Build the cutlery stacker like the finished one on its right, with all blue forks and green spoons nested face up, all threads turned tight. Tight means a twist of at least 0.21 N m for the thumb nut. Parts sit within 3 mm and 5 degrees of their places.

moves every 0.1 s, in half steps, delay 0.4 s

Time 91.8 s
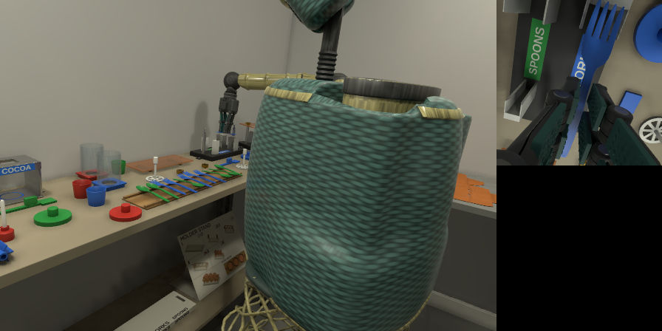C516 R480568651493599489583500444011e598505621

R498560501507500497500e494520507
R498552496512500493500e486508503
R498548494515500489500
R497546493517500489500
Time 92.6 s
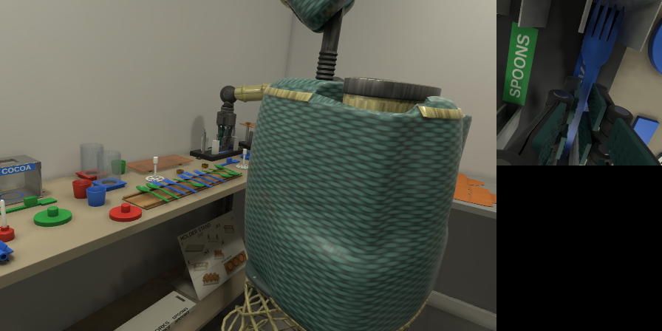C516 R479586651498600497583500444011e595509622

hold
R500502500500500500535
hold
hold
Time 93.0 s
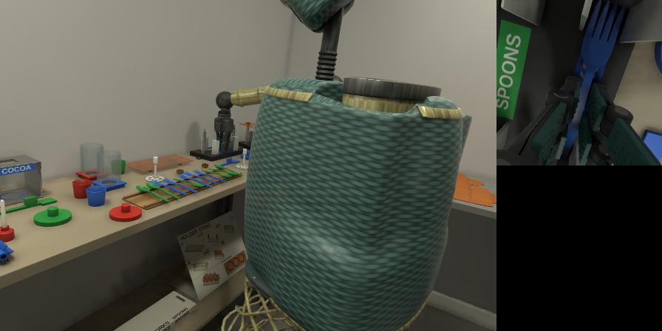C516 R479592650503600505583500444011e592508622

R500502500
hold
hold
hold
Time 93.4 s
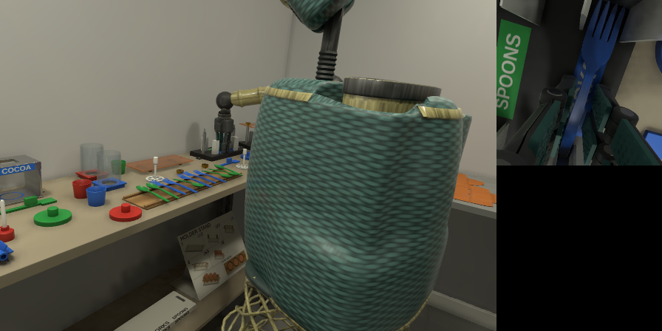C516 R479592650503600505583501444029e592508622

hold
R500496500
R500470500e504494498
R498436496e506478493
R496404484e504460488
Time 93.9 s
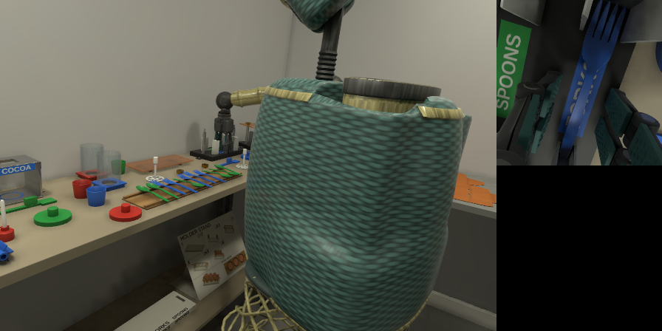C516 R479592650503600505583500444046e592508622

R491390467e502452484
R484400440e498454484
R477420412499496498500e491458484
R471438393499484498500e486462486
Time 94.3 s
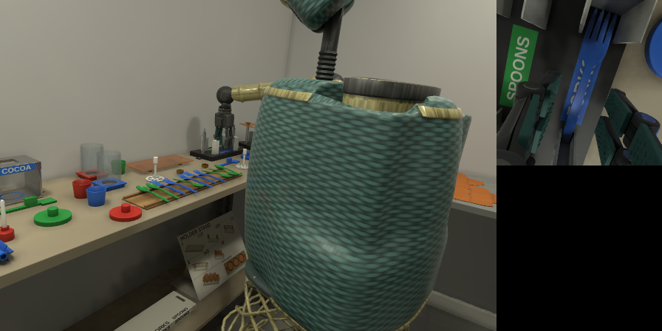C516 R479583650503600505583500444046e593506621

R470450385500472500500e482468488
R471462380500466500500e480472489
R470472378498462501500e475478491
R466478375498458501500e468480491
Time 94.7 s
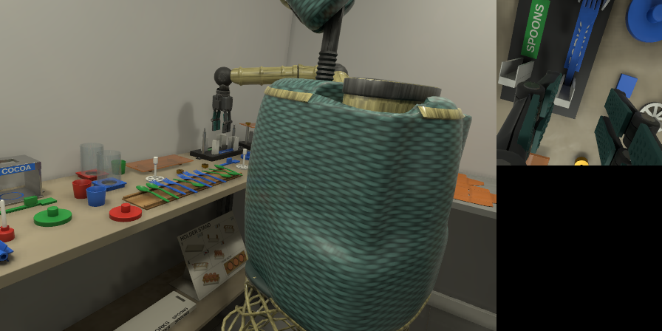C516 R475563635503600505585501447046e593496618

R467484377498456501500e462482492
R468488375498454501500e455482490
R469492377498452501500e451484490
R468496375498452501500e446486490
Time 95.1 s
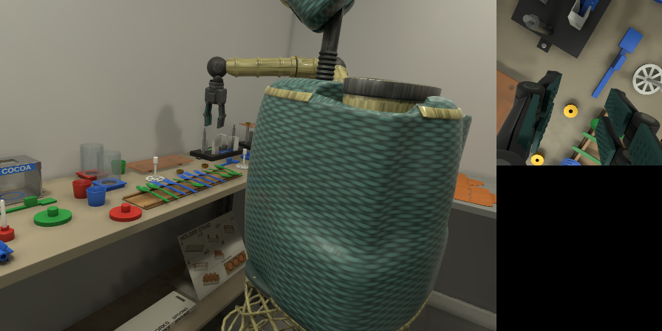C516 R469555610501600506595501470046e588489615

R466500375501452502500e439488488
R466504375501452502500e432490487
R469506377500452500500e427492485
R467510377500452500500e421494481
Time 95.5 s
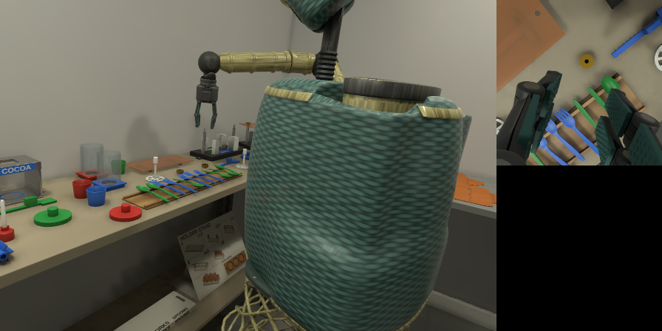C516 R462553583498600506600501505046e579485613

R466516375501452502500e417496476
R467520377501454502500e413498473
R470524378501456502500e409500468
R468530379501458502500e403502464
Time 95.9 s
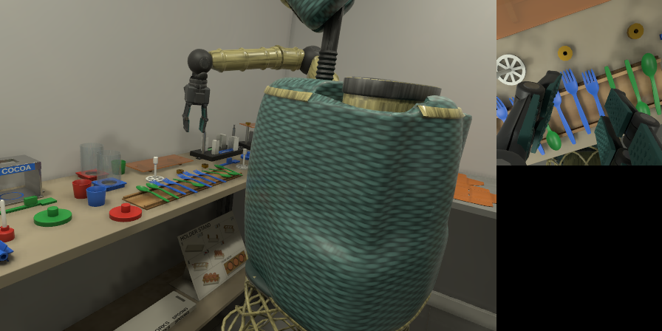C516 R455553556496600507592501540046e564482610

R469536381503460501500e402506460
R469544383503464501500e399512455
R472554388501470502500e403516453
R474566398501482502500e404520451
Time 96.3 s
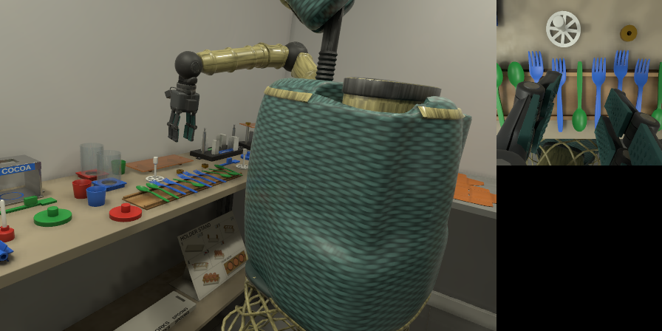C516 R448558529493600506573501568046e545481603

R477574412e411526452
R484572440498498501500
R492560464
R498534486
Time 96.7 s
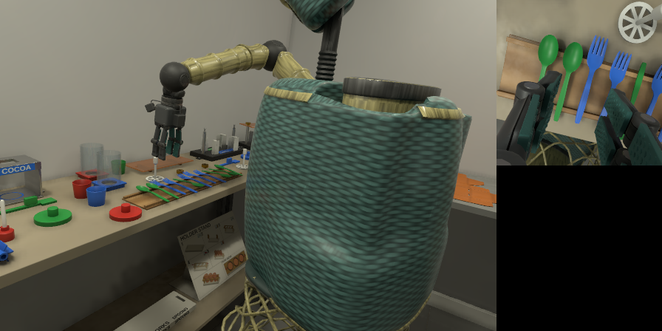C516 R441568505490599507554500584046e523482593

hold
hold
hold
R499524498500502500474e490516502
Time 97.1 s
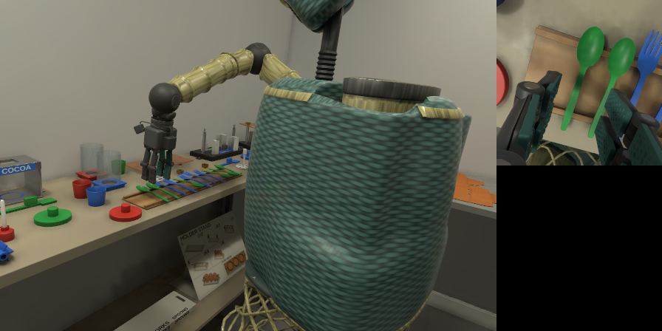C516 R438582493491599506553500585046e508487584

R498546496500504500500e480526499
R499554498e482526499
R500546500e487520501
R502524499
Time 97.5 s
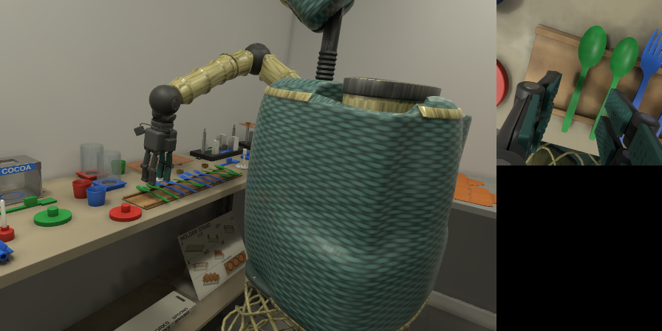C516 R438583493490599506553500585046e508487584

R502508499
hold
hold
R500498500500500500486
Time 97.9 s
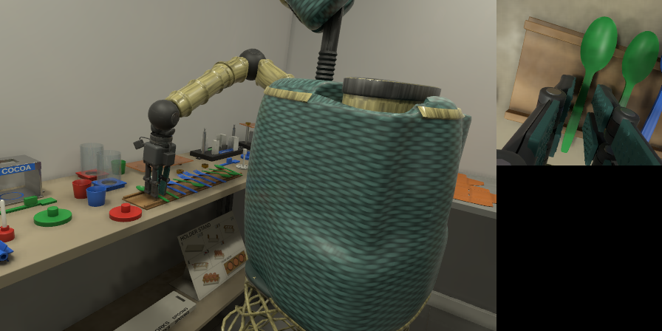C516 R438593493490599506555500584020e504493584

hold
hold
hold
hold
hold
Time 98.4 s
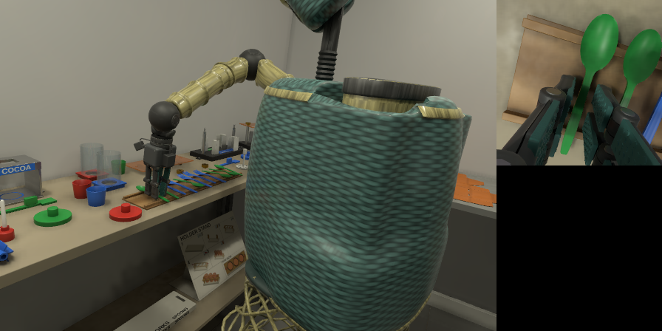C516 R438594493490599506555500584020e503493584

R499500498500500500504
hold
R500496500
R500470504
R501440513e528474510
R505416535e553468528
R510408561500502500500e572468540
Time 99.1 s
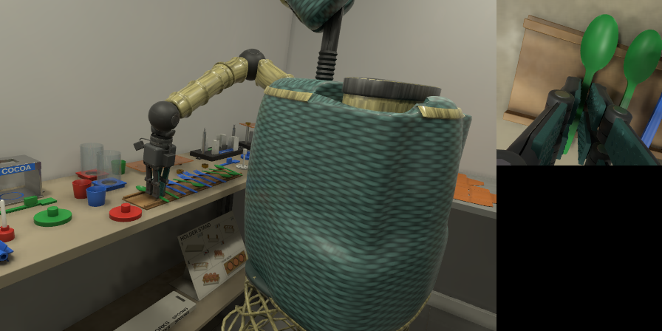C516 R438594493490599506555500584010e503493584

R512414583497508499500e587472549
R516426597497516499500e593480553
R516438608496524500500e595488552
R516448614496532500500e596492549
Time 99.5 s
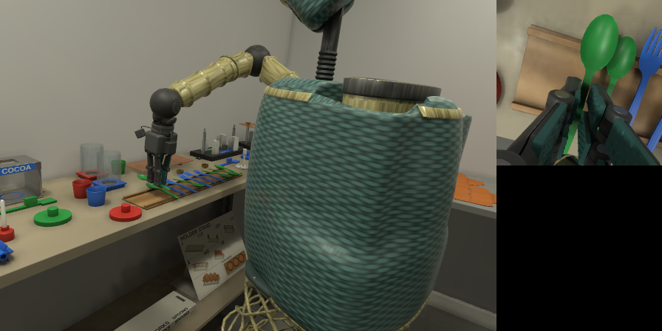C516 R439582496490599506555500584010e510488586

R517458616496538500500e594496544
R517464616496540500500e591500538
R516468619494540500500e587504534
R518472622493542499500e584508531
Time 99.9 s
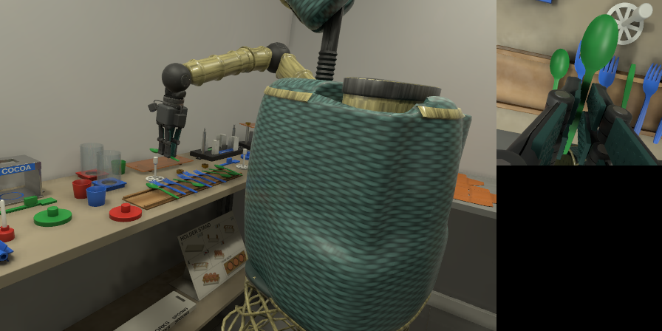C516 R442565517490599505563503577010e530484598

R519478622493542499500e578510527
R518482622495544498500e572510523
R518484622495544498500e566510518
R517486621495544498500e561512516
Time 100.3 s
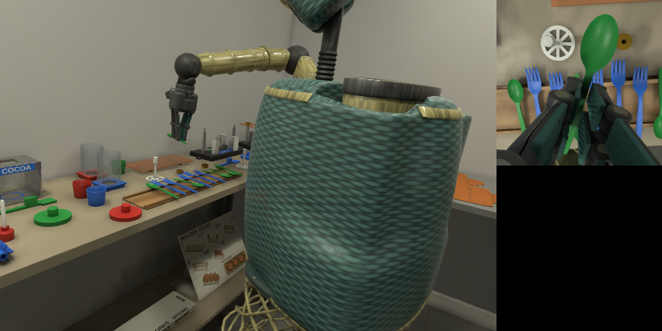C516 R446557542491600502583506555010e550484607

R518490622495546498500e554514515
R518494622495544498500e548514513
R518498624495544498500e541514511
R518500622495542498500e532514509
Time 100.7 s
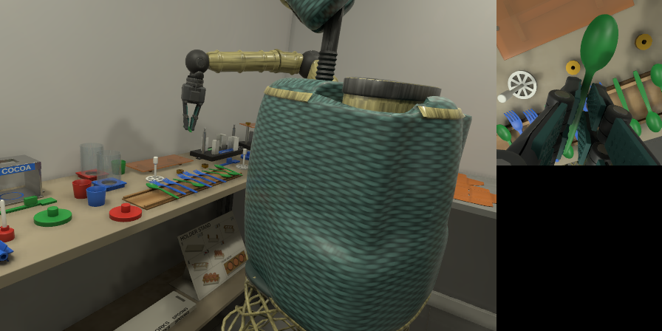C516 R450553569493600499596507525010e567487612

R518504624497542497500e525516509
R518508622497540497500e518516508
R517512621496538495500e511516506
R517516621496536495500e503520507
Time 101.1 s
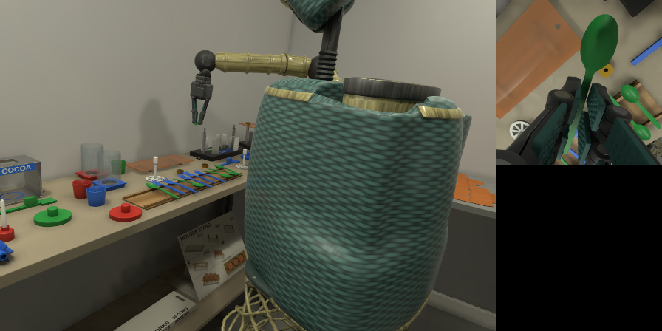C516 R455551596493600496599506492010e577490615

R515522621497532497500e499522509
R514530619499526498500e495522509
R516542614501516497500e489530511
R514550602502506499500e487536512
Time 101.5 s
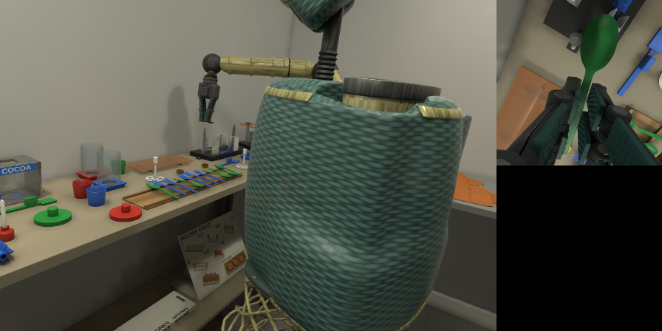C516 R459553624494600493592503462010e582494617

R509552576e489534511
R504548546
R499528520
hold
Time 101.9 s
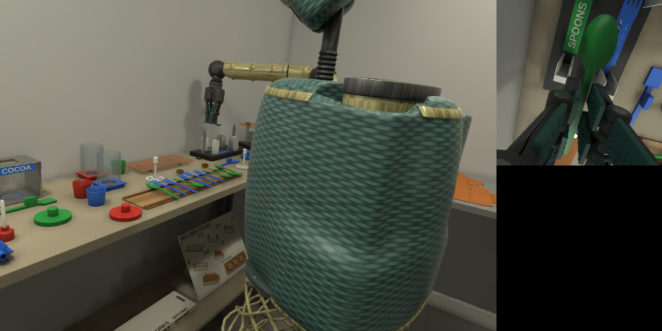C516 R463559650495599491583499444010e581500619

R498498496
hold
hold
hold
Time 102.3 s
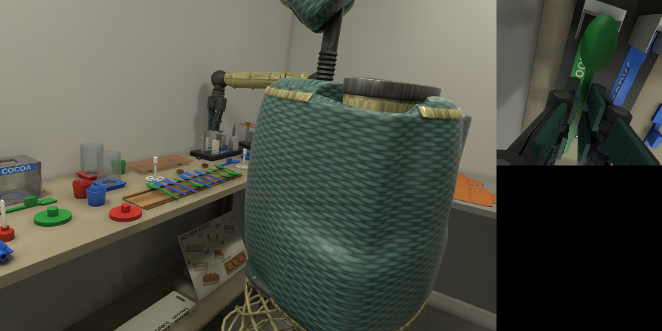C516 R465569662495600492583500444010e579505621

R499526498
R499550498
R497562499502500499500e497524508
R498558501507500495500e496524506
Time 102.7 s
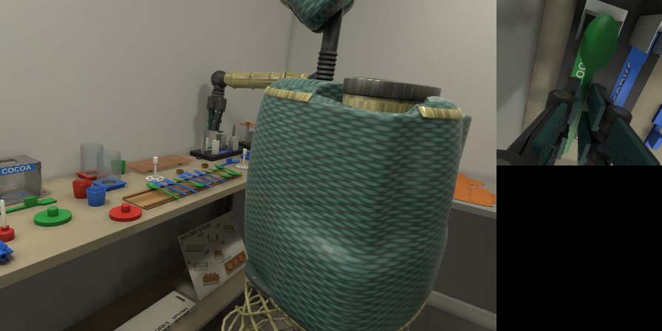C516 R465569662495600492583500444010e579505621

R499552498512500493500
R498548496515500489500
R498544494519500488500
R498540496517498489500
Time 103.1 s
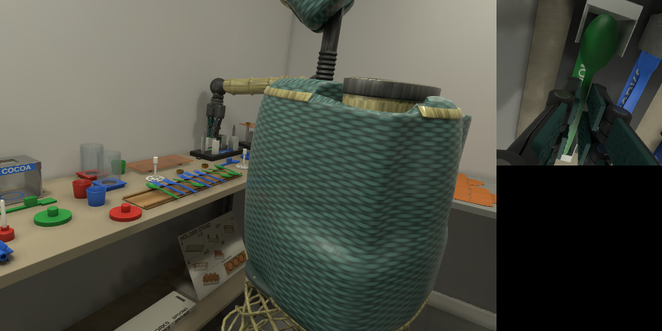C516 R465579662496600493583500444010e579508622

R499524498510498494500
R499508498504500498500
hold
hold
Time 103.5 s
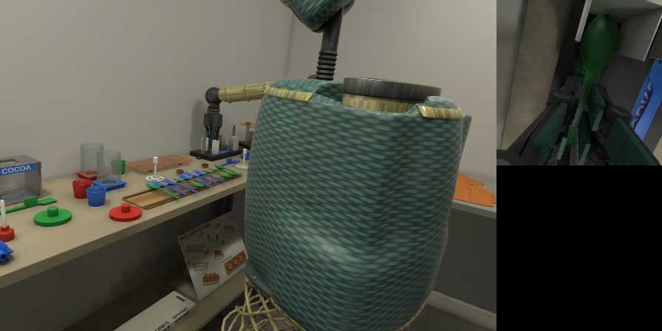C516 R464590661503600505583500444010e575509622

R500504500500500500536
hold
hold
hold
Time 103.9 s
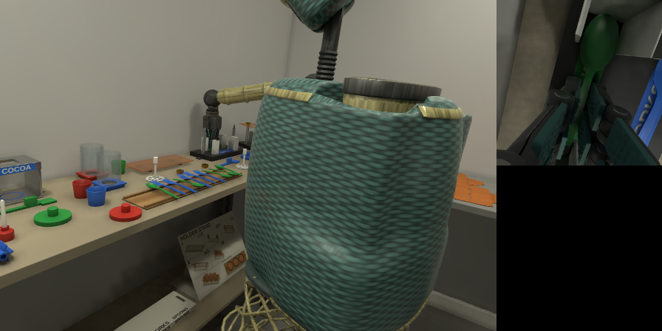C516 R465591661505600508583500445010e574508622

hold
hold
hold
hold
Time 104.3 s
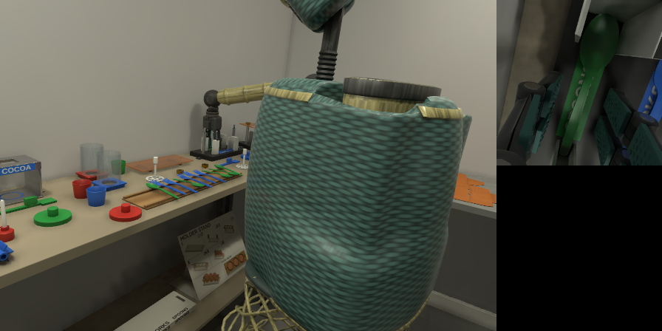C516 R465592661505600508583500445046e574509622

R499484498e500498500
R499454498e503486497
R498418494e505468491
R498392484e505454487
R493390457e507450484
R489408427e506448483
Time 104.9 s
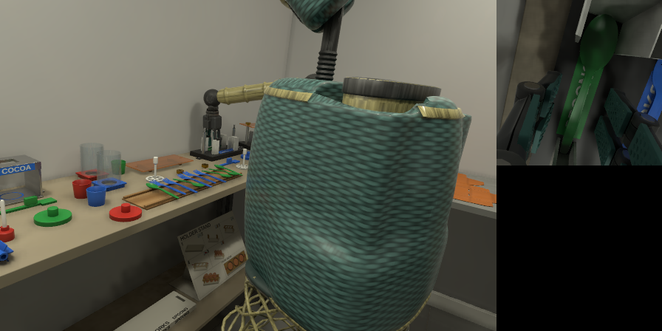C516 R465590661505600508583500445046e574509622

R488430401e506452483
R485444385499500498500e501458482
R485458379e498464484
R484468375e493464483
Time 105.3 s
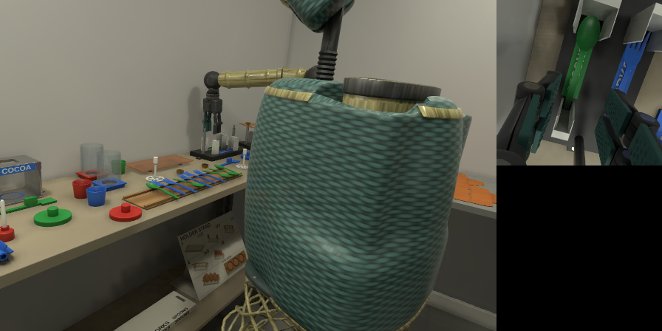C516 R464568655504600508583501445046e576500619

R485476372497492499500e489468485
R485482374497478499500e487478488
R485488372496462500500e483484490
R482492371496448500500e482490492
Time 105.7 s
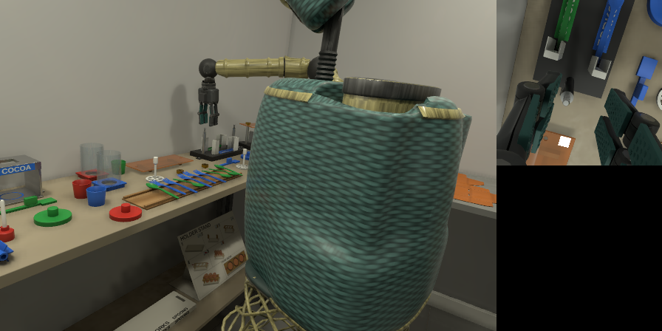C516 R460557630505600508583501445046e577490615

R482494371496438502500e476494495
R484498370496432502500e472498496
R484502370496430502500e465500495
R483506373498428501500e457504494
